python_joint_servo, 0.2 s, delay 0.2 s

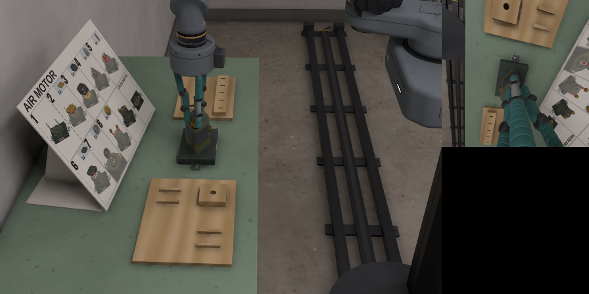R joints 19 -29 44 101 -11 40 -145, 592 16 112, 1 0 -100, 58 82 0, 22. Torso joints 880. Base. Camera 457 1156 874, 5 -80 -60, -100 -5 -2
arm.servo_j([0.336, -0.513, 0.773, 1.759, -0.187, 0.702, -2.525])
arm.gripper.move(0.022)
torso.move(0.880)
base.move(0.000, 0.000, 0.000)

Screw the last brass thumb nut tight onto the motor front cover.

arm.servo_j([0.303, -0.462, 0.774, 1.763, -0.175, 0.701, -2.169])
arm.gripper.move(0.016)
